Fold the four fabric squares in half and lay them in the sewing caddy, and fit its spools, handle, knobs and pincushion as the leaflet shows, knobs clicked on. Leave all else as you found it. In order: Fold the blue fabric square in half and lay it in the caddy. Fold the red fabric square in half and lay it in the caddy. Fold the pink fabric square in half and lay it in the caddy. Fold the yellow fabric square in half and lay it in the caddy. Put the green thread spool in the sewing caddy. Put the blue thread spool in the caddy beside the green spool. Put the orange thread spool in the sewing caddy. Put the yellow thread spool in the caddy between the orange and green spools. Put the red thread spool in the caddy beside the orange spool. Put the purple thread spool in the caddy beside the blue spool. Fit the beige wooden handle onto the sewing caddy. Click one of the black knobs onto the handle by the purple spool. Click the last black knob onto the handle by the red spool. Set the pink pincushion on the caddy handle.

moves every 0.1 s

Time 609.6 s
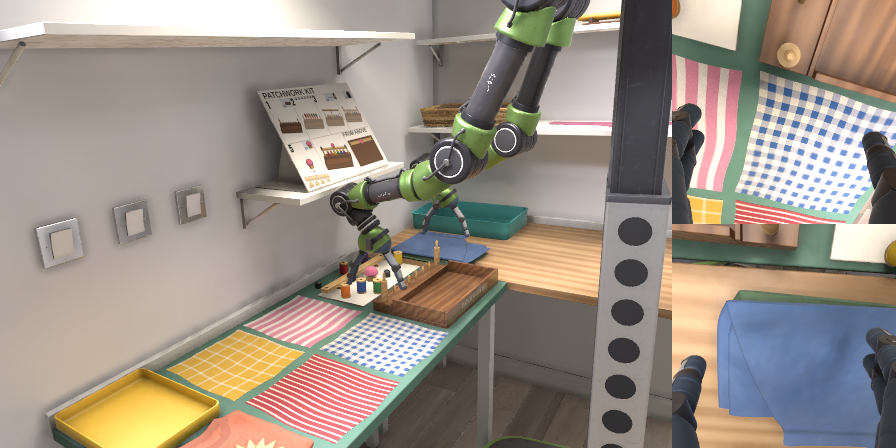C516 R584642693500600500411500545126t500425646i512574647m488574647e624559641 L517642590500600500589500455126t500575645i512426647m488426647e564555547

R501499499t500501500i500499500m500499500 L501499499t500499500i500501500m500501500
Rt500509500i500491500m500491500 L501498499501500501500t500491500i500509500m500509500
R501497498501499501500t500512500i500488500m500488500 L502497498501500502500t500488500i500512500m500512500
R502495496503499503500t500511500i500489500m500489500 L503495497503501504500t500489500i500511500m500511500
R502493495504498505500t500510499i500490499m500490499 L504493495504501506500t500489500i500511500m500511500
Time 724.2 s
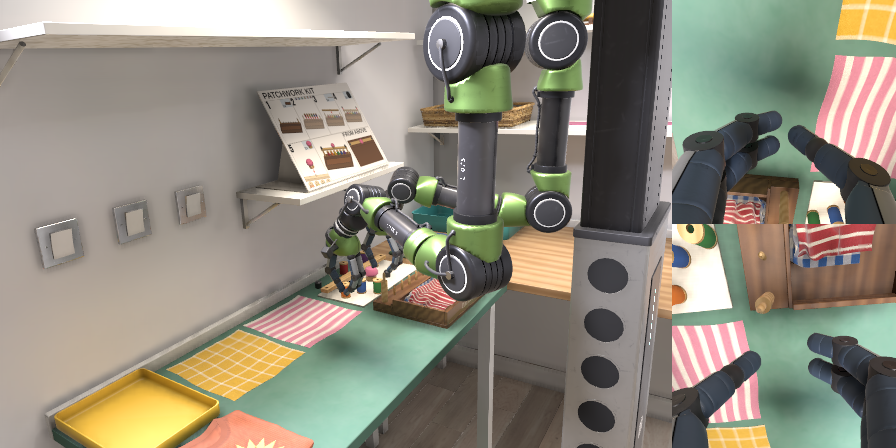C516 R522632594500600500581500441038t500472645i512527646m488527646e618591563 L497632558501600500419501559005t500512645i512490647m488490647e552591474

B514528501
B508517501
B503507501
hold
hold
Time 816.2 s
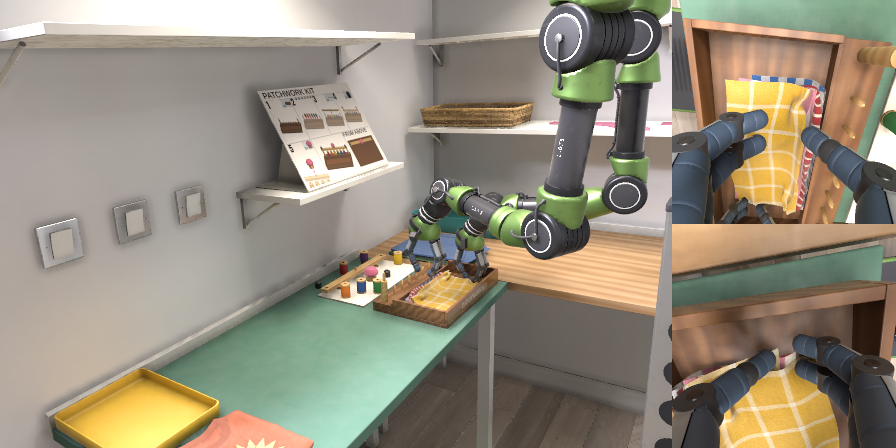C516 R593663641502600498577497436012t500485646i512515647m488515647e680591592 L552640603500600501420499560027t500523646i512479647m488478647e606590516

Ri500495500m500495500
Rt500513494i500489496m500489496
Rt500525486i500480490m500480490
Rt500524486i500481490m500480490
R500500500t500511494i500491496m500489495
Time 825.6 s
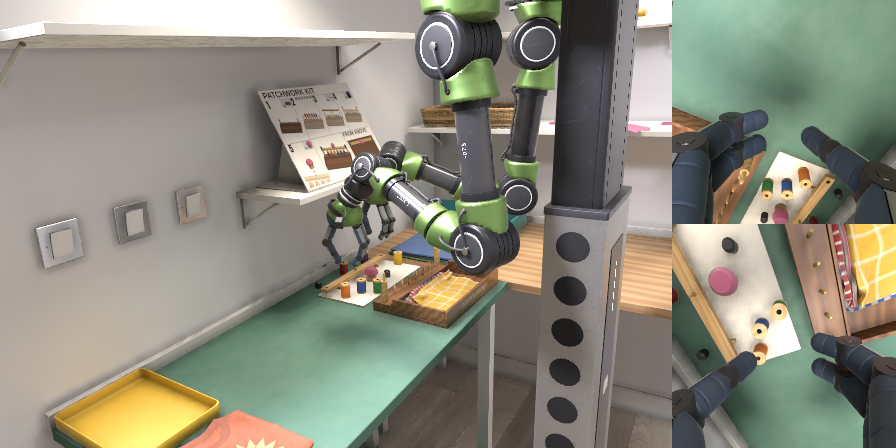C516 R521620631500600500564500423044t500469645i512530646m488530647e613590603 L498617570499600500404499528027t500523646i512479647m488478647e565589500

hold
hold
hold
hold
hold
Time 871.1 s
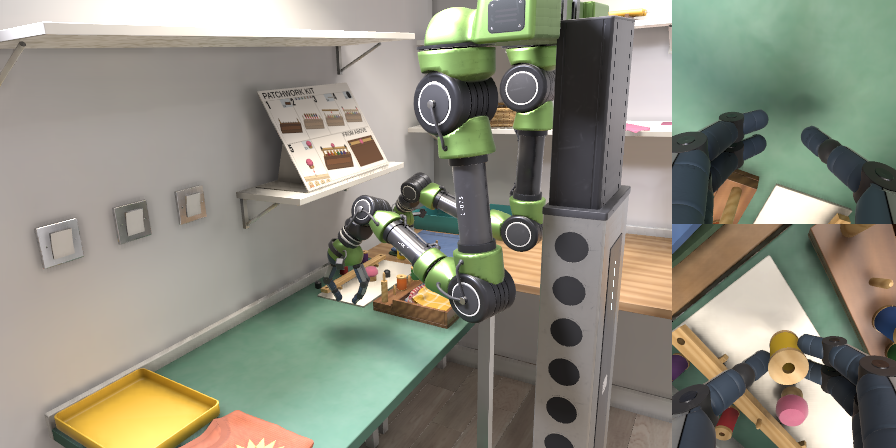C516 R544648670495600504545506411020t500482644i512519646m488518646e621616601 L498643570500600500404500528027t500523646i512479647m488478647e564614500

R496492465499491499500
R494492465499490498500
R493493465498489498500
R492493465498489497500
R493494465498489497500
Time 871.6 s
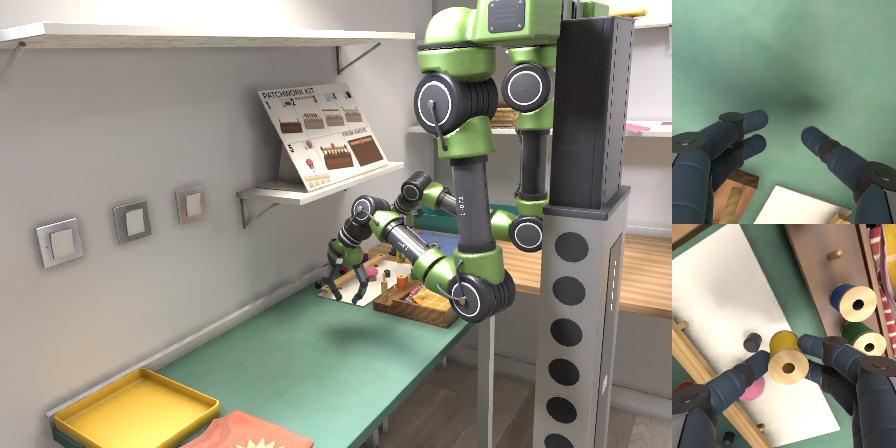C516 R541645657497600503556504417020t500482644i512519646m488518646e624616599 L497643570500600500404500528027t500523646i512479647m488478647e564614500

R494495465497490497500
R497496466497491497500
R500498467497492496500
R504499468497493496500
R507501468497494496500
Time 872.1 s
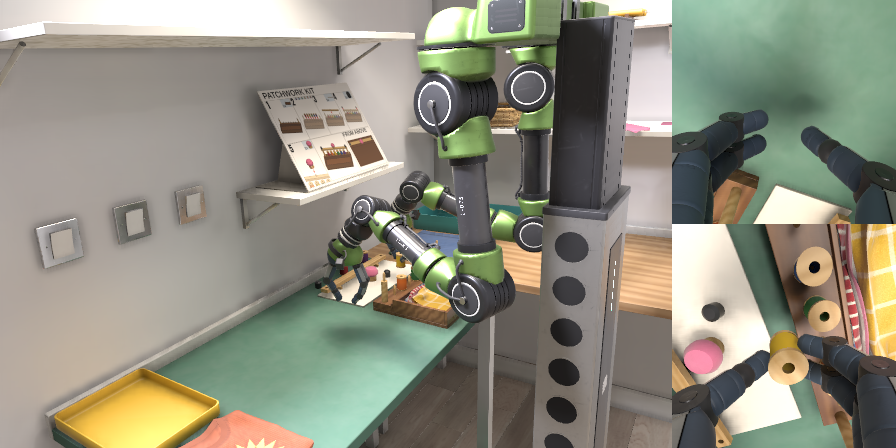C516 R539644644501600499566498425020t500482644i512519646m488518646e626616599 L497643570500600500404500528027t500523646i512479647m488478647e564614500

R510502471497495497500
R511503475497496497500
R510502481
R508502486498499498500
R505501491
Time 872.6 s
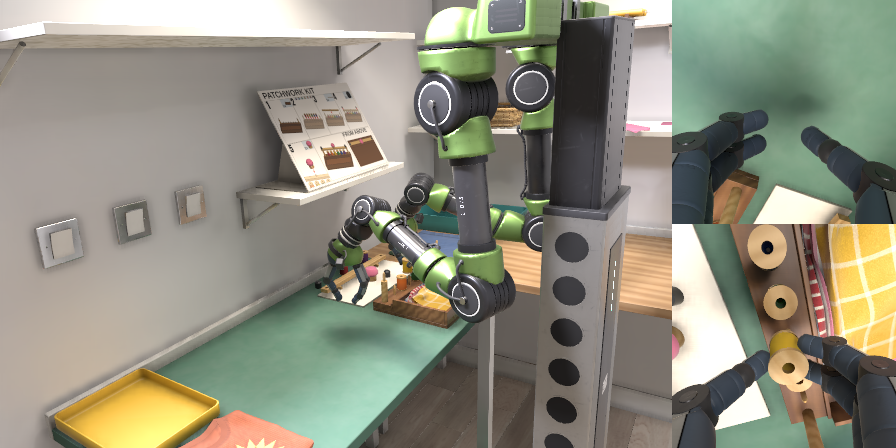C516 R543645633506600496570493429020t500482644i512519646m488518646e631615599 L498643570500600500404500528027t500523646i512479647m488478647e564614500

hold
hold
hold
R501500500
R501501500
R501503501
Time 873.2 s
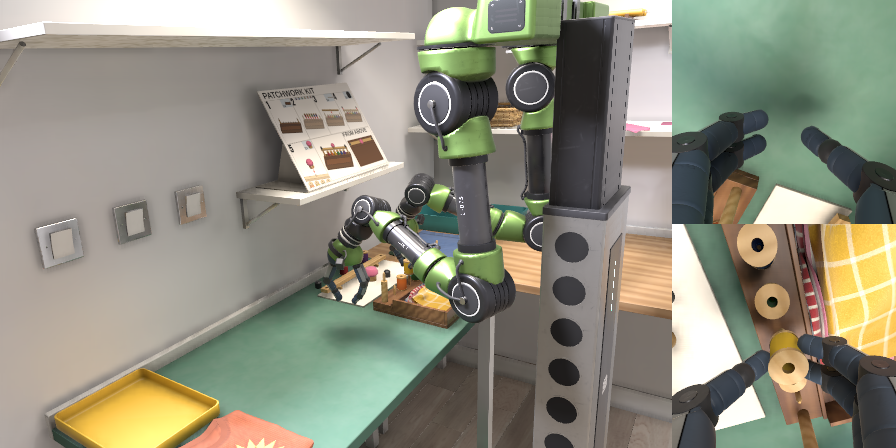C516 R544646632507600495570492429020t500482644i512519646m488518646e631615599 L498643570500600500404500528027t500523646i512479647m488478647e564614500

R501505501
R501506501
R501506500
R501505499
R501505499
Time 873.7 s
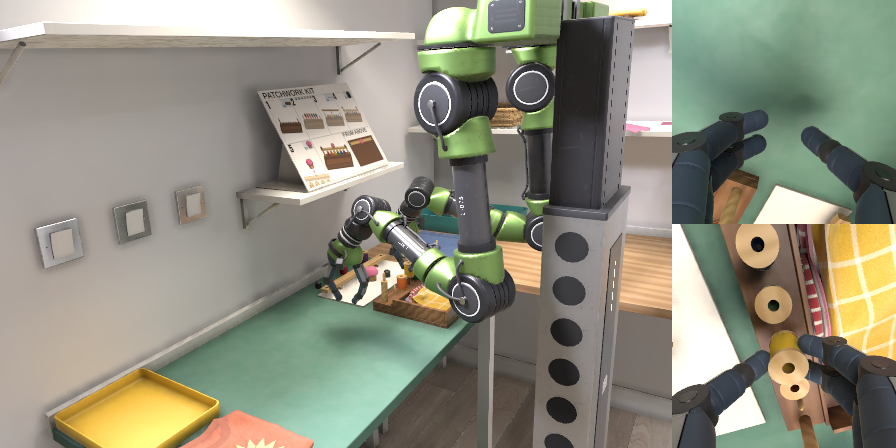C516 R544648632507600495570492429020t500482644i512519646m488518646e632615598 L497643570500600500404500528027t500523646i512479647m488478647e564614500

R501505499
R501505500
R501505500
R500506500
R500506499
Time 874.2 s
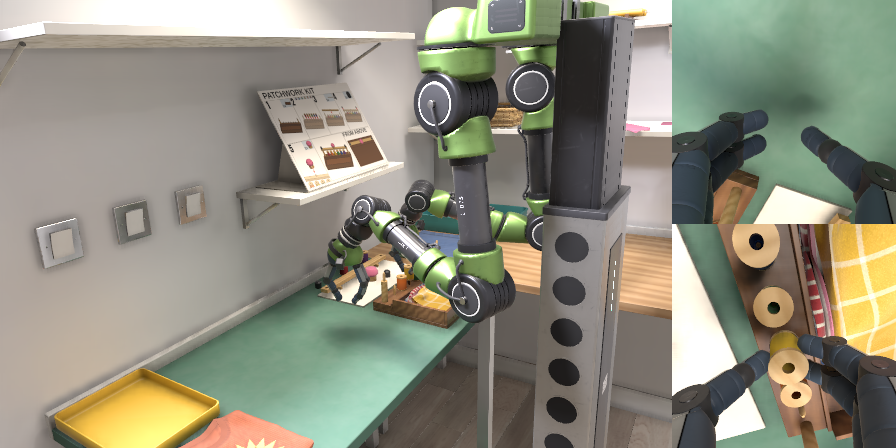C516 R544650632507600495570492429020t500482644i512519646m488518646e632615598 L498643570500600500404500528027t500523646i512479647m488478647e564614500

R500505499
R501505499
R501505500
R501506500
R501506500
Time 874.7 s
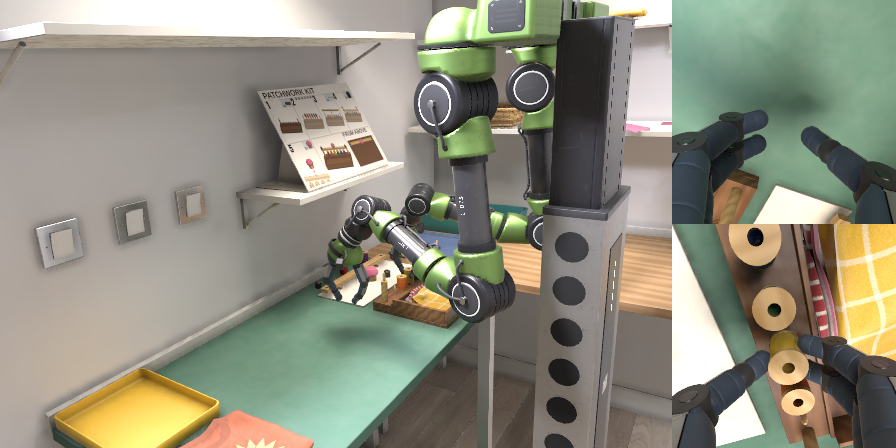C516 R544653632507600495570492429020t500482644i512519646m488518646e633615598 L498643570500600500404500528027t500523646i512479647m488478647e564614500

R501506499
R501505499
R501505499
R501505500
R501505500
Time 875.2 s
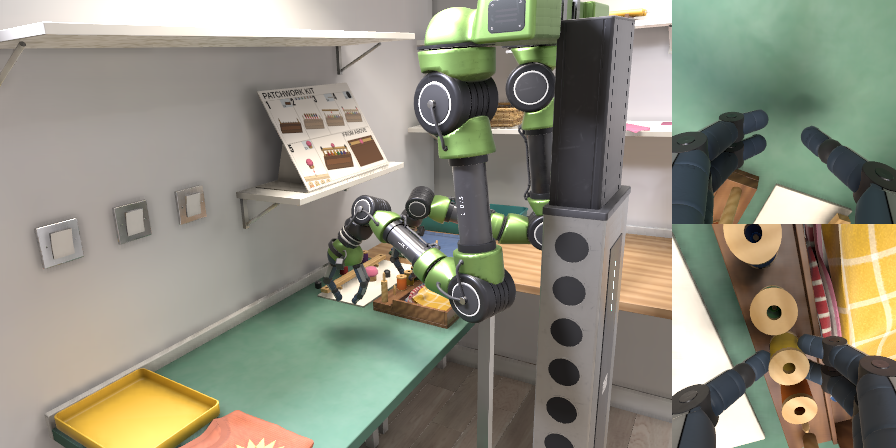C516 R544655632507600495570492429019t500482644i512519646m488519646e633615598 L498643570500600500404499528027t500523646i512479647m488478647e564614500

hold
R501499500
hold
hold
hold
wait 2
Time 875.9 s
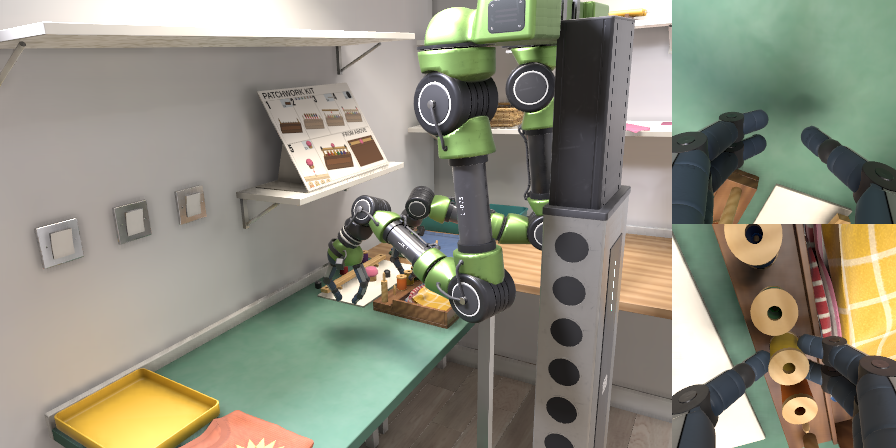C516 R544655632507600495570492429019t500482644i512519646m488519646e633615598 L498643570500600500404500528027t500523646i512479647m488478647e564614500

Rt500505499i500495498m500494498
Rt500501500i500499500m500499500
Rt500499500i500501500m500501500
Rt500498500i500503500m500503500
Rt500497500i500504500m500504500
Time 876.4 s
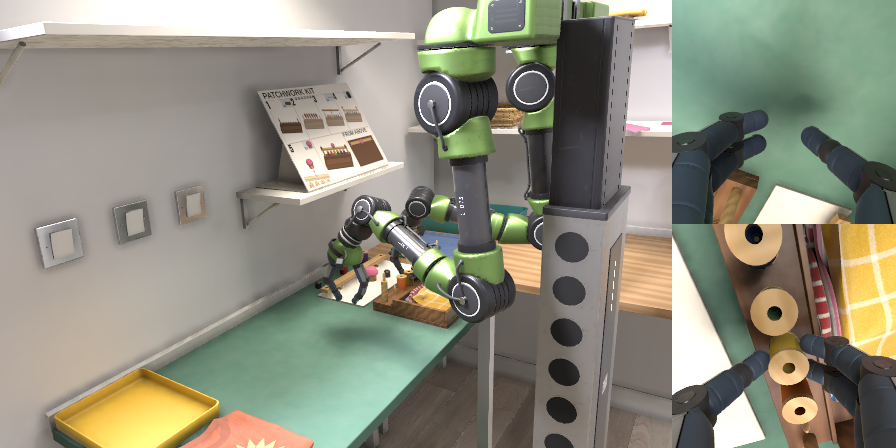C516 R544655632507600495570492429023t500480645i512521646m488520646e633615598 L498643570500600500404500528027t500523646i512479647m488478647e564614500

Rt500492500i500507500m500508500
Rt500490500i500508500m500508500
Ri500506500
hold
Rt500498500
hold
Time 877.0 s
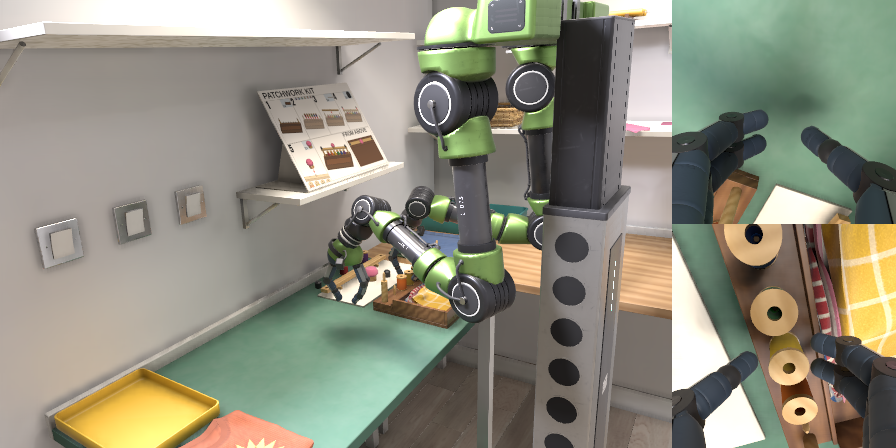C516 R544655632507600495570492429043t500470645i512530646m488529646e633615598 L498643570500600500404500528027t500523646i512479647m488478647e564614500

hold
R500496499t500500501
R500491499500499500500
R501483499
R501477499500499501500
R500477500501500502500
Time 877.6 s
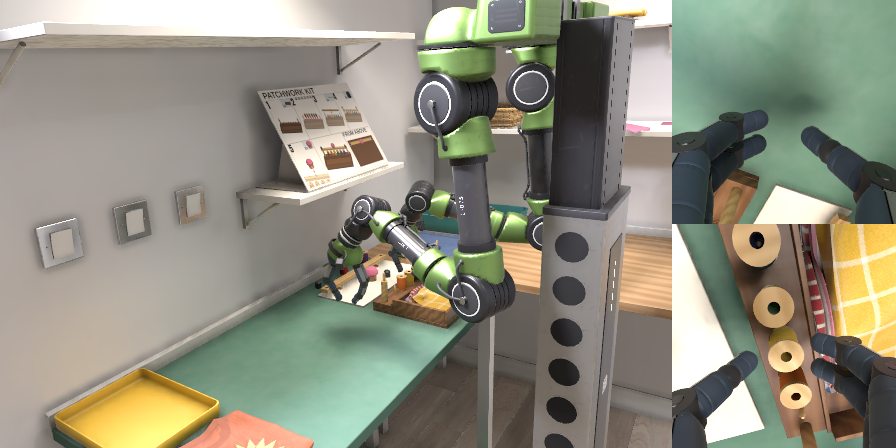C516 R544650632506600495571492430043t500469646i512530646m488529646e633615598 L497643570500600500404500528027t500523646i512479647m488478647e564614500

R500481501
R497488506503502503500
R494493513504504505500
R489497521506507508500
R486499528507510510500
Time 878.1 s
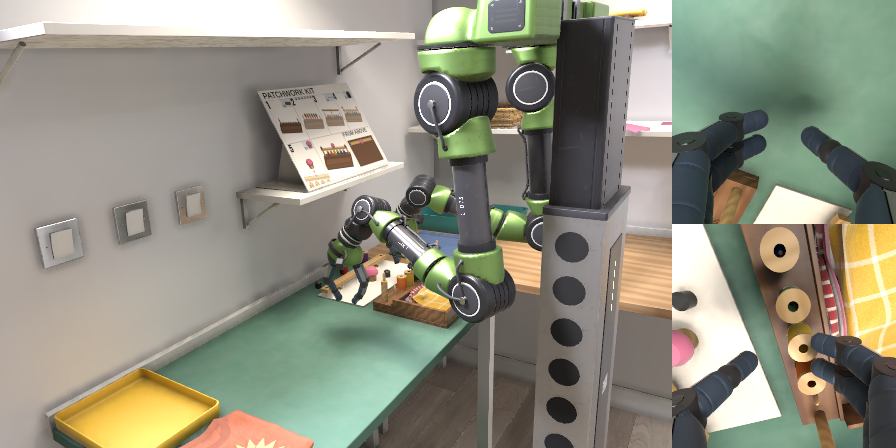C516 R541646637500600500568500426043t500470646i512530646m488529646e632615598 L498643570500600500404500528027t500523646i512479647m488478647e564614500

R483500533508512511500
R481500535508513512500
R481500533507512512500
R482500531506512512500
R483501528506512512500
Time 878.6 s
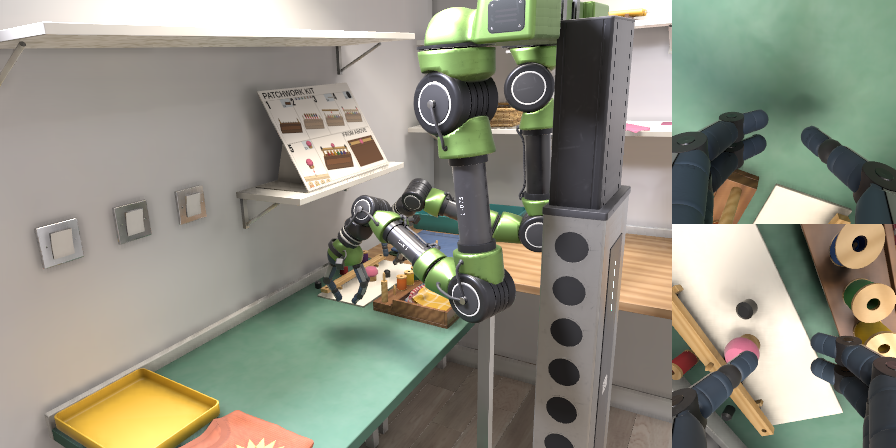C516 R533646651485598511553517417043t500470646i512530646m488529646e629615598 L497643570500600500404500528027t500523646i512479647m488478647e564614500

R483501528506513512500
R483501527505514512500
R483501527505514513500
R482502527504515513500
R482502526503514513500
